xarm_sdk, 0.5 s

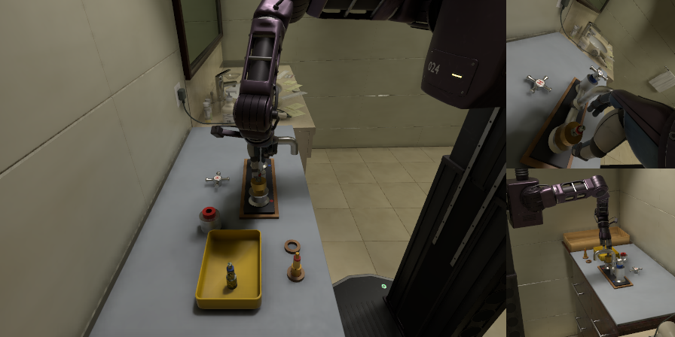R 457 -94 960, 0 0 -100, -27 -96 0, 56, tips 13 5 105, 20 74 105, 5 74 105, -8 34 55, -18 32 50. Base. Camera 503 477 1321, -5 -84 -54, -100 8 -3
arm.set_servo_cartesian([456.5, -93.7, 960.0, -180.0, -0.1, -15.7])
arm.set_gripper_position(591)
arm.move_thumb(12.8, 5.0, 104.6)
arm.move_index(20.0, 73.7, 105.4)
arm.move_middle(5.1, 73.6, 105.2)
arm.move_ring(-7.9, 33.6, 55.3)
arm.move_little(-18.1, 32.4, 49.7)
base.move(0.0, 0.0, 0.0)

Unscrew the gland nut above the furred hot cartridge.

arm.set_servo_cartesian([456.6, -93.7, 941.7, -180.1, -0.2, -74.4])
arm.set_gripper_position(595)
arm.move_thumb(12.9, 5.3, 104.6)
arm.move_index(20.1, 74.3, 105.3)
arm.move_middle(5.1, 74.3, 105.3)
arm.move_ring(-7.9, 33.5, 54.7)
arm.move_little(-17.9, 32.4, 49.8)
